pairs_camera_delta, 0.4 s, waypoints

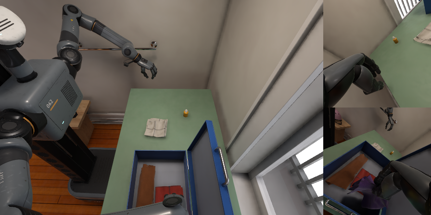R 30 361 535, 3 71 70, 3 -70 71, 0, tips 16 33 123, 24 49 124, 6 51 124, -13 48 121. L -81 -214 1089, 15 62 77, -97 -7 24, 22, tips 17 -27 123, 25 -66 125, 6 -66 125, -14 -66 121. Base. Camera 825, -2 -65 -76

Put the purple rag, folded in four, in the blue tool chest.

R: position x=+2 y=+23 z=+38 rotation rx=-11.4 ry=-0.1 rz=+1.1 grip=+1 thumb thumb_x=+3 thumb_y=+18 thumb_z=-6 index index_x=-1 index_y=-9 index_z=-3 middle middle_x=+0 middle_y=-5 middle_z=-2 ring ring_x=+0 ring_y=+1 ring_z=+0 | L: position x=+0 y=+0 z=+0 grip=+1 thumb thumb_x=+0 thumb_y=+0 thumb_z=+0 index index_x=+0 index_y=+0 index_z=+0 middle middle_x=+0 middle_y=+0 middle_z=+0 ring ring_x=+0 ring_y=+0 ring_z=+0 | base forward=+0 left=+0 turn_left=+0.0
